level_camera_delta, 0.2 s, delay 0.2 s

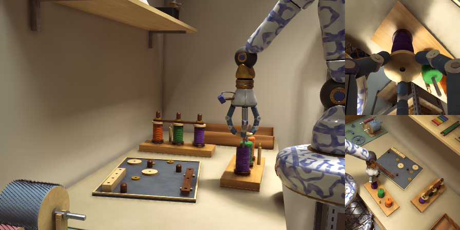R 246 224 1178, 1 100 0, 10 0 99, 48, tips 0 -29 147, 25 15 146, -33 20 147. Base. Camera 1189, 0 14 99, 100 -2 0

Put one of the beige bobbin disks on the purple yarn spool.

R500515500500500500485t500509497i488494496m514493496 B500500500
